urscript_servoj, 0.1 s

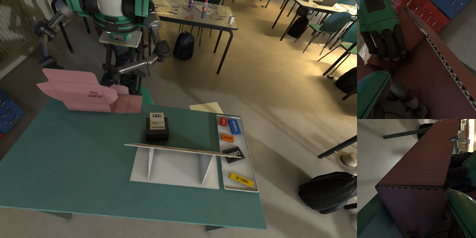R joints 44 46 -48 94 77 -44 -85, 578 -139 806, 64 3 -77, -11 99 -5, 5, tips 15 38 123, 21 58 125, 4 59 124, -12 58 121, -28 57 109. L joints 64 31 -69 83 75 -50 -45, 564 21 799, 26 2 -97, -13 99 -1, 0, tips 13 -42 124, 22 -51 126, 4 -50 125, -13 -51 121, -28 -53 109. Torso joints 232. Base. Camera 1219 449 1557, -62 6 -78, -7 99 13
servoj([0.7704, 0.7985, -0.8420, 1.6465, 1.3470, -0.7666, -1.4857]) # right
rq_move(241) # right
set_thumb([0.015, 0.038, 0.123]) # right
set_index([0.021, 0.058, 0.125]) # right
set_middle([0.004, 0.059, 0.124]) # right
set_ring([-0.012, 0.058, 0.121]) # right
set_little([-0.028, 0.057, 0.109]) # right
servoj([1.1224, 0.5346, -1.2073, 1.4477, 1.3142, -0.8775, -0.7860]) # left
rq_move(255) # left
set_thumb([0.013, -0.042, 0.124]) # left
set_index([0.022, -0.051, 0.126]) # left
set_middle([0.004, -0.050, 0.125]) # left
set_ring([-0.013, -0.051, 0.121]) # left
set_little([-0.028, -0.053, 0.109]) # left
set_torso([0.232])
set_base([0.000, 0.000, 0.0000])

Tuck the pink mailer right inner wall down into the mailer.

servoj([0.7600, 0.7818, -0.8511, 1.6220, 1.3408, -0.7465, -1.5067]) # right
rq_move(255) # right
set_thumb([0.016, 0.046, 0.120]) # right
set_index([0.021, 0.055, 0.124]) # right
set_middle([0.004, 0.057, 0.124]) # right
set_ring([-0.012, 0.056, 0.121]) # right
set_little([-0.027, 0.057, 0.109]) # right
servoj([1.1189, 0.5308, -1.2132, 1.4293, 1.3158, -0.8813, -0.8001]) # left
set_thumb([0.013, -0.045, 0.123]) # left
set_index([0.022, -0.048, 0.125]) # left
set_ring([-0.013, -0.051, 0.122]) # left
set_torso([0.231])
set_base([0.000, 0.000, 0.0001])
